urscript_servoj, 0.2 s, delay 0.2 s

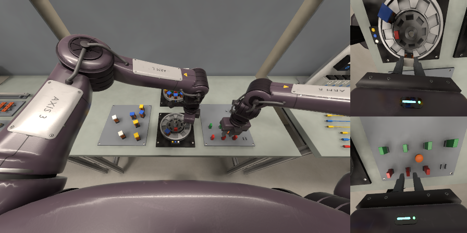R joints 109 59 -127 119 -67 -1 -33, 395 -266 60, -1 0 -100, -1 -100 0, 23. L joints 101 -4 -115 81 -66 14 76, 456 -71 70, 0 0 -100, 98 -17 0, 25. Torso joints 779. Base. Head 0 55. Camera 128 -3 610, 56 0 -83, 0 -100 0
servoj([1.9088, 1.0240, -2.2226, 2.0739, -1.1778, -0.0146, -0.5679]) # right
rq_move(202) # right
servoj([1.7600, -0.0676, -2.0032, 1.4188, -1.1549, 0.2437, 1.3234]) # left
rq_move(196) # left
set_torso([0.779])
set_base([0.000, 0.000, 0.0000])
set_head([-0.0001, 0.9672])

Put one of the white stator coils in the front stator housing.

servoj([1.9018, 1.0190, -2.2214, 2.0708, -1.1733, -0.0176, -0.5661]) # right
servoj([1.7594, -0.0674, -2.0057, 1.4190, -1.1532, 0.2447, 1.3149]) # left
rq_move(254) # left
set_base([0.000, 0.000, 0.0004])
set_head([0.0013, 0.9672])
